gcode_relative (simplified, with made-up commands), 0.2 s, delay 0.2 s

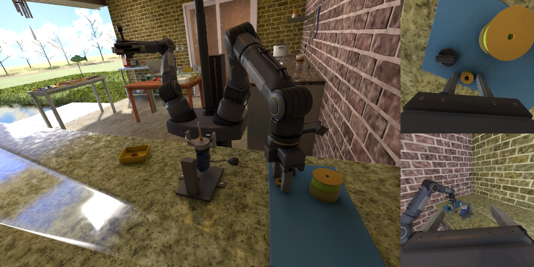R 284 -215 391, 62 78 -9, 79 -62 4, 110. L 537 430 19, 0 0 -100, 90 43 0, 43. Base. Camera 968 417 385, -80 -40 -45, -40 91 -11

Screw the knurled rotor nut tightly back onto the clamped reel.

T2 G91 G1 X0.2 Y0.6 Z0.1 A0.0 B0.0 C0.0 S3.4
